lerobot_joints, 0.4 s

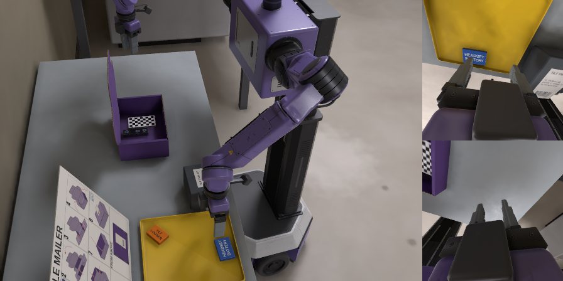R joints 133 56 43 108 -45 -89 38, 482 -289 182, 0 0 -100, 48 -88 0, 40. L joints 167 56 -23 106 -44 -57 12, 392 508 87, 0 -1 -100, -7 -100 1, 84. Torso joints 768. Base. Camera 664 1267 1147, -23 -69 -68, -95 30 2
{"right_j1.pos": 133.1, "right_j2.pos": 56.3, "right_j3.pos": 42.8, "right_j4.pos": 108.3, "right_j5.pos": -44.7, "right_j6.pos": -89.3, "right_j7.pos": 37.6, "right_grip.pos": 43, "left_j1.pos": 166.7, "left_j2.pos": 55.8, "left_j3.pos": -23.3, "left_j4.pos": 106.4, "left_j5.pos": -43.8, "left_j6.pos": -56.7, "left_j7.pos": 11.9, "left_grip.pos": 90, "t1.pos": 768.1, "forward.pos": 0.0, "left.pos": 0.0, "turn_left.pos": 0.0}

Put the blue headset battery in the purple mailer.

{"right_j1.pos": 133.1, "right_j2.pos": 56.4, "right_j3.pos": 42.8, "right_j4.pos": 108.3, "right_j5.pos": -44.8, "right_j6.pos": -89.3, "right_j7.pos": 37.6, "right_grip.pos": 43, "left_j1.pos": 163.6, "left_j2.pos": 54.6, "left_j3.pos": -29.0, "left_j4.pos": 100.6, "left_j5.pos": -38.3, "left_j6.pos": -51.5, "left_j7.pos": -0.6, "left_grip.pos": 90, "t1.pos": 768.3, "forward.pos": 0.0, "left.pos": 0.0, "turn_left.pos": 0.0}
